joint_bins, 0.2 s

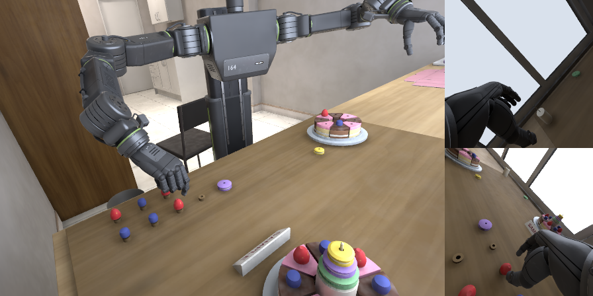R joints 91 64 -112 68 135 -50 -60, 561 -401 73, -5 6 -100, 70 72 1, 19, tips 12 17 104, 13 62 105, 5 36 62, -8 34 55, -18 33 50. L joints 97 80 -87 122 51 -58 56, 544 330 272, 37 2 -93, -93 -5 -37, 60, tips 13 -3 105, 17 -76 105, 4 -75 105, -10 -76 102, -23 -77 91. Torso joints 684. Base. Camera 1001 -426 369, -85 28 -44, 36 93 -11

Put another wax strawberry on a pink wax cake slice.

127 128 129 127 128 128 128 61 128 128 128 128 128 128 128 128 128 128 128 128 128 128 128 128 128 128 128 128 128 128 189 128 128 128 128 128 128 128 128 128 128 128 128 128 128 128 128 128 128 128
